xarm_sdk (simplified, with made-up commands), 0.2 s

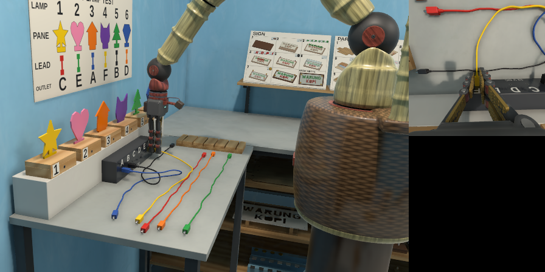R 686 -85 45, 1 0 -100, -2 100 0, 12. Base. Camera 206 1171 471, 23 -94 -27, -97 -25 6
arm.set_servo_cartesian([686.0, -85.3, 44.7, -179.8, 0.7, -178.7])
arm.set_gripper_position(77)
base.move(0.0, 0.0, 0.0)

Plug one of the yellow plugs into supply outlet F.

arm.set_servo_cartesian([686.0, -84.6, 44.7, -179.8, 0.6, -179.2])
arm.set_gripper_position(168)
base.move(-0.2, 0.0, 0.0)
